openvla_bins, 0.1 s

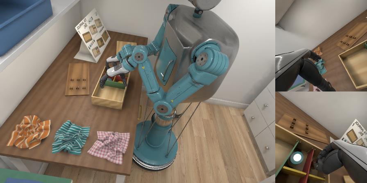R -187 -149 1229, -15 70 70, -89 -40 22, 14, tips 16 32 124, 21 61 125, 4 61 125. L -119 -36 883, -13 70 70, 98 -2 20, 96, tips 15 12 123, 21 -106 124, 4 -106 125. Base. Camera 853, 14 -70 -70

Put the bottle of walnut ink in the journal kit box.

127 128 129 128 128 128 1 128 128 128 128 128 128 128 128 128 128 128 128 128 128 128 255 128 128 128 128 128 128 128 128 128 128 128 128
